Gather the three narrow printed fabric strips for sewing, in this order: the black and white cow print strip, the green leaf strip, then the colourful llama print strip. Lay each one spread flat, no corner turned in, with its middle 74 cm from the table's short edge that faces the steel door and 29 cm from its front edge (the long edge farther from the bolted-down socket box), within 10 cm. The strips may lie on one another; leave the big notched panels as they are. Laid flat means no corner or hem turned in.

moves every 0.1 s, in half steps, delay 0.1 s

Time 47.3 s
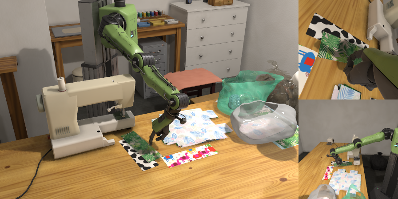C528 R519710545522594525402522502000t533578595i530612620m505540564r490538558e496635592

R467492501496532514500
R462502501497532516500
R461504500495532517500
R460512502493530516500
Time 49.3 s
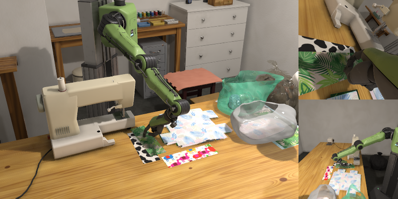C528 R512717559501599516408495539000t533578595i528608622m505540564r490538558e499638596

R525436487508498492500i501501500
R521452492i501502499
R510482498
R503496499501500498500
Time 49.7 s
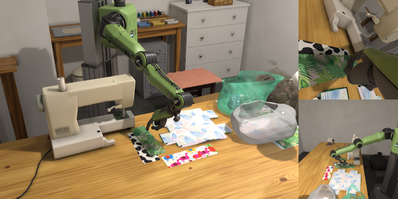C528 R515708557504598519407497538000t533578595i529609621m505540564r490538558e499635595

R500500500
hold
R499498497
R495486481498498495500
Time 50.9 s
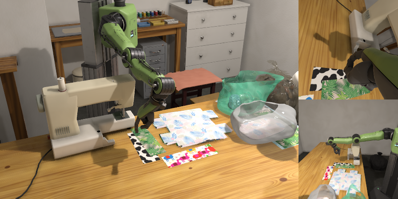C528 R501682524528595511405526516000t533578595i529610621m505540564r490538558e482626583

R426426421478476490500
R424424425476474494500
R421422426475474498500
R420420429471474500500
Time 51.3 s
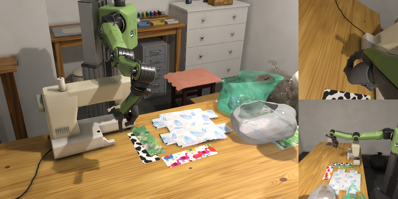C528 R485667508532595502405532494000t533578595i529610621m505540564r490538558e470625578

R420420434469472506500
R420418438466470513500
R422416439463470519500
R426412441458470525500
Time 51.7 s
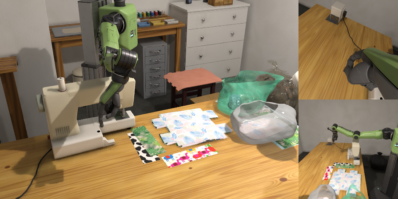C528 R466648493524596483408517465000t533578595i529610621m505540564r490538558e457624576

R433412444456470531500
R446418450455470537500
R463428455456470540500
R482444461461472538500
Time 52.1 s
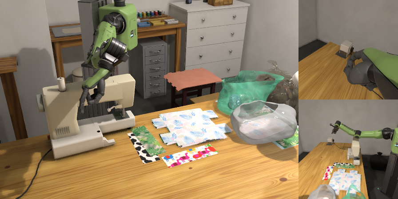C528 R456633483508591460416485448000t533578595i529610621m505540564r490538558e444626576

R497458468465472535500
R516474470464470537500
R534488473463464538500
R555514479468456538500
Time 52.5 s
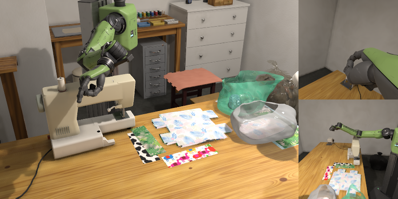C528 R458626476496579439438450440000t533578595i529610621m505540564r490538558e434627578

R568538484474448534500
R576564492480442530500
R572578501488440527500
R569582513496438524500
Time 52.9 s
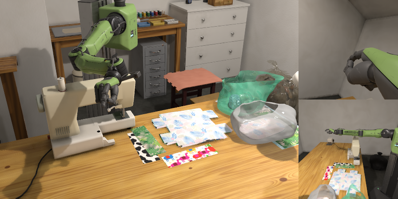C528 R472637474505569428477430432000t533578595i529610621m505540564r490538558e424624580

R565578520506438522500
R565572526512438523500
R558572532516440523500
R554566541523442523500
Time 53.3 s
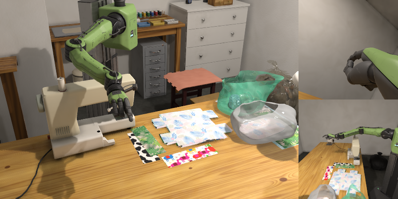C528 R487654480525577441525436427000t533578595i529610621m505540564r490538558e421615580

R549560548525444527500
R550550555531444529500
R550546559534448532500
R551540562535450535500
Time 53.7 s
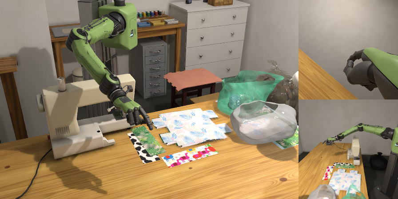C528 R496664491525590465559457432000t533578595i529610621m505540564r490538558e430601577

R549538568537454536500
R546534573536456538500
R547532577537458540500
R546528584536458542500
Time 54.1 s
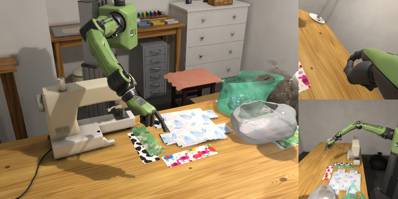C528 R505672507506600494585492448000t533578595i529610621m505540564r490538558e449593576

R547526586537462545500
R538520578531468538500
R530514561524476530500
R514508537514486517500
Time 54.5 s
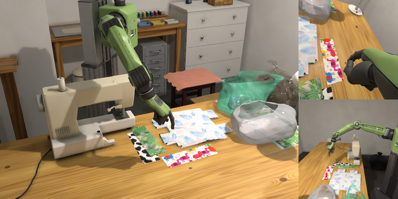C528 R512676523478597514592525470000t533578595i529610621m505540564r490538558e468594578

hold
hold
R500498500
hold
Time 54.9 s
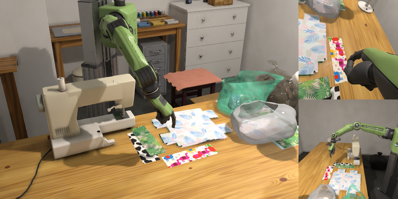C528 R512677525475595516592529473000t533578595i529610621m505540564r490538558e470594579

hold
hold
R500498500
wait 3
R500502500
R500510500e500512500
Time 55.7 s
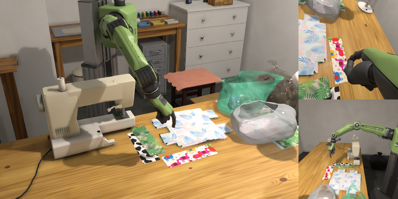C528 R512676525475595516592529473000t533578595i529610621m505540564r490538558e470594579

R500526500e500528500
R502540501e500542500
R503552499e500546500
R503558499e502550501
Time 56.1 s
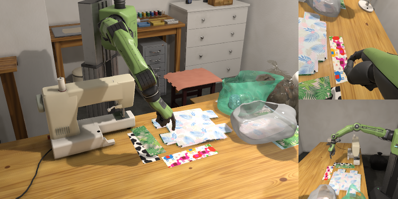C528 R512684525475596516592529473000t533578595i529610621m505540564r490538558e470601579

R500556500e500550500
R501550498e500548500
R501546498e500546500
R501548498e500546500
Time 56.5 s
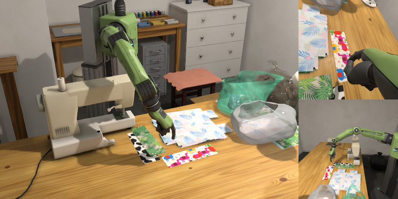C528 R512694525475596515592529473000t533578595i529610621m505540564r490538558e470612579

R501548498e500546500
R500548500e500548500
R500542500e500546500
R501532498e500540500
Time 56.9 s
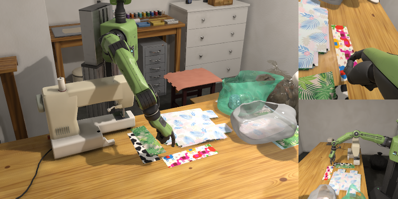C528 R512704525475595516592529473000t533578595i529610621m505540564r490538558e470622579

R501516498
hold
R501498503
hold
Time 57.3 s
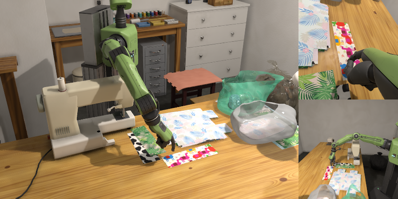C528 R512707524475596516592529473000t533578595i529610621m505540564r490538558e470625579

hold
R499522502496502498500
R498542504494506499500
R498548505492506499500
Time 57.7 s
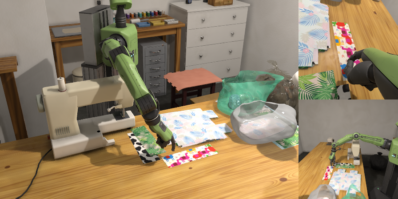C528 R512709525476596515592528472000t533578595i529610621m505540564r490538558e470625578

R501538503492506499500
R508522497489504495500
R513510490487504494500
R515508480485506495500
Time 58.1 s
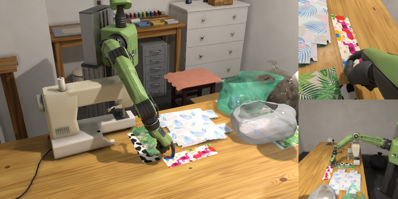C528 R513715525478597509591523467000t533578595i529609621m505540564r490538558e469625578

R512508473484508497500
R494508469486510496500i500501500
R470508469493510497500i499501500
R447506468500512496500
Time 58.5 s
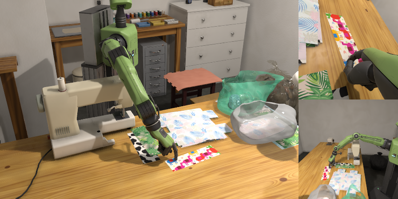C528 R513716518483598500590516459000t533578595i529612621m505540564r490538558e467626578

R434506471504514495500
R428506470507516494500i499498501
R429506468504516495500
R433506464500516496500i499496502
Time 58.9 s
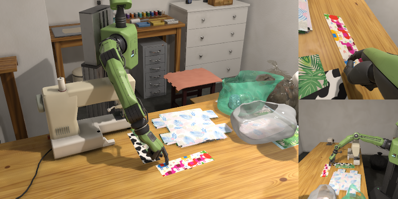C528 R501717513487599504586514451000t533578595i529612620m505540564r490538558e457628576

R441506461495516498500
R451506458492516499500
R459506460488514501500i499497501
R472506466486512502500
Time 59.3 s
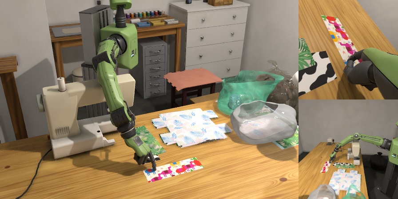C528 R489717505490599500580508441000t533578595i529610622m505540564r490538558e451631575

R480506471488508503500i500497501
R490506483
R494504493497502501500
hold
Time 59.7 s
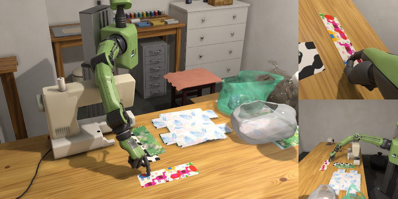C528 R487718501489599495578505438000t533578595i529609622m505540564r490538558e450632575

hold
R499502497497492507500
R495502496490482513500i499499500
R494500493486474516500
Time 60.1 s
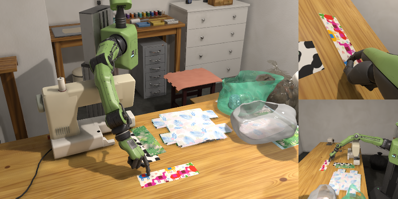C528 R486718500488599492580505440000t533578595i529609622m505540564r490538558e450632575

R493500490484472517500i498498500
R494498489484470517500
R494498489484470517500i499497501
R497496488484470517500i500497501
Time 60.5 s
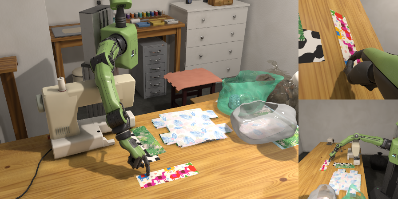C528 R485717498481596478590508456000t533578595i527610621m505540564r490538558e450631575

R497496488484470517500
R499496488484472517500i501496502
R498498490487474514500
R498500495493484510500
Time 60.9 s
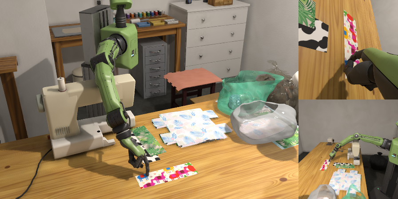C528 R484715495477590463595514474000t533578595i528610621m505540564r490538558e450631575

R499502497498494505500
Ri502496501
hold
R497502501502502501500
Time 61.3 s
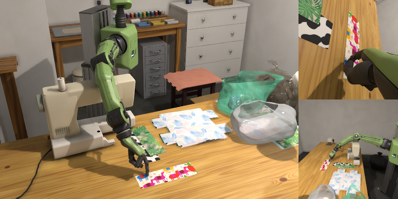C528 R484715494476588459596516478000t533578595i528610621m505540564r490538558e450631575

R497494503510510493500
R499484506518518484500
R513478515524522480500i500501500
R528478526526520481500i499502499
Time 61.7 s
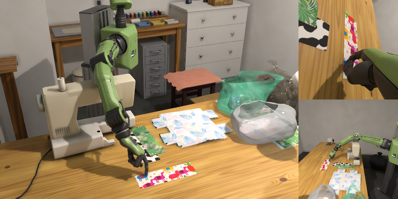C528 R484713496480593469595511471000t533578595i530607622m505540564r490538558e449631575

R541484531525520483500i499503499
R546490534525522483500
R556494538524526485500
R569498542522526486500
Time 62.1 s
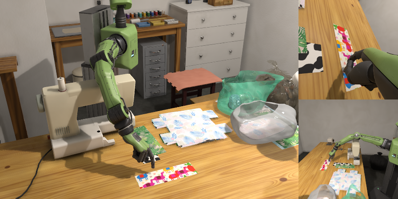C528 R494711504490599491590505456000t533578595i529610621m505540564r490538558e452628576

R582504543516526488500
R589512541511528490500
R589526535501530492500
R581536529494530493500
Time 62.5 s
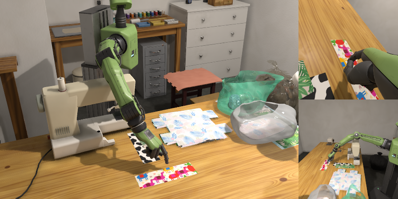C528 R512713512496600500580503439000t533578595i529610621m505540564r490538558e462625577

R553538519493520497500
R519530511494510499500
R494514508497496503500
R481502509499484506500
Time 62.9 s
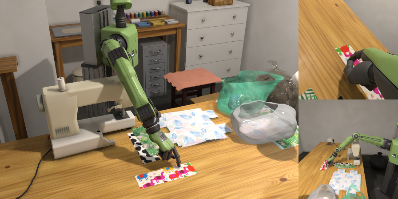C528 R519719514497600496573499432000t533578595i529611621m505540564r490538558e468626578

R472498514504472511500i500498501
R469496517508466512500
R464494521510464511500i500496502
R464496521510462511500i500495502
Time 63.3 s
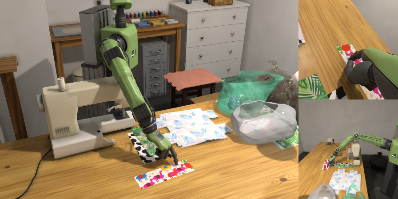C528 R513718517491600497585506447000t533578595i529613620m505540564r490538558e462625577

R468498519507464510500
R476500515503466508500
R485500509502478505500i501496502
R492502503
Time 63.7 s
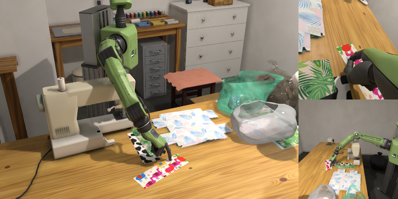C528 R508717521487599497594511469000t533578595i528611621m505540564r490538558e458625577

R497504501501498503500i501496501
hold
R498502499
R498488499505502498500
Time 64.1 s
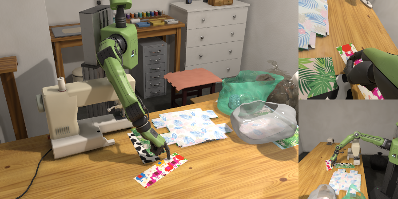C528 R507717521487599498595512470000t533578595i529609621m505540564r490538558e458625577

R502468496510504493500
R518444488507506490500i500501500
R539426482501510487500i500502499
R557428486499516488500i499503499
